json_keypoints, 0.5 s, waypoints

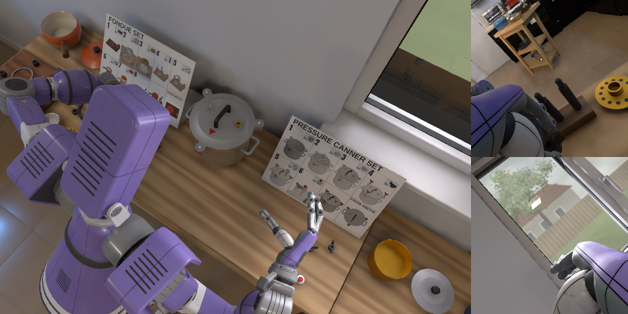R 358 -301 512, 51 86 -7, 84 -47 27, 96, tips 15 -12 123, 21 106 124, 4 106 125, -13 107 122. L 239 444 71, 0 0 -100, 98 21 0, 14, tips 15 -32 124, 24 -61 125, 6 -63 125, -10 -42 57. Base. Camera 43 -383 1335, 35 28 -90, 70 -72 5
{"right": {"points": [297.3, -403.8, 521.0, 309.5, -273.4, 496.6, 406.8, -328.2, 528.0], "thumb": [15.0, -12.0, 123.1], "index": [21.1, 105.6, 124.2], "middle": [4.0, 106.3, 125.3], "ring": [-12.5, 106.7, 121.6]}, "left": {"points": [239.6, 443.6, 191.2, 256.0, 447.3, 71.2, 222.3, 440.1, 71.3], "thumb": [15.3, -32.4, 124.0], "index": [24.1, -61.2, 124.7], "middle": [5.7, -62.7, 125.2], "ring": [-10.0, -42.3, 56.5]}, "base": [0.0, 0.0, 0.000]}

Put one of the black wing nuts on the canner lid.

{"right": {"points": [297.2, -403.8, 521.2, 309.4, -273.4, 496.8, 406.7, -328.2, 528.2]}, "left": {"points": [275.8, 375.6, 259.9, 283.9, 383.0, 140.0, 269.1, 369.5, 139.8], "thumb": [15.2, -45.5, 120.0], "index": [23.1, -55.7, 123.7], "middle": [6.3, -56.1, 122.2], "ring": [-10.0, -43.3, 55.5]}, "base": [-0.1, -0.2, 0.000]}
